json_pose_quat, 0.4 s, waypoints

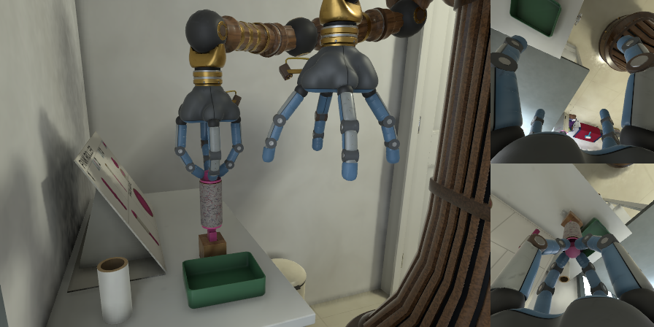R 743 259 218, 0 -1 -100, -21 98 -1, 23, tips 0 -19 177, 20 0 177, 1 24 177, -22 0 177. L 522 389 279, 1 0 -100, -5 -100 0, 195, tips 0 110 179, 110 0 179, 0 -110 179, -110 0 179. Camera 698 944 394, -4 -97 -23, -100 4 0
{"right": {"position": [0.743, 0.259, 0.218], "rotation": [0.003, 0.107, -0.994, 0.003], "gripper": 0.023, "thumb": [0.000, -0.019, 0.177], "index": [0.020, 0.000, 0.177], "middle": [0.001, 0.024, 0.177], "ring": [-0.022, 0.000, 0.177]}, "left": {"position": [0.522, 0.389, 0.279], "rotation": [0.001, 1.000, -0.025, 0.003], "gripper": 0.195, "thumb": [0.000, 0.110, 0.179], "index": [0.110, 0.000, 0.179], "middle": [0.000, -0.110, 0.179], "ring": [-0.110, 0.000, 0.179]}}

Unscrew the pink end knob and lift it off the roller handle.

{"right": {"position": [0.743, 0.260, 0.218], "rotation": [0.000, 0.471, -0.882, 0.001], "gripper": 0.008, "thumb": [0.000, -0.007, 0.171], "index": [0.005, -0.001, 0.168], "middle": [0.001, 0.006, 0.167], "ring": [-0.006, 0.002, 0.168]}, "left": {"position": [0.521, 0.389, 0.279]}}
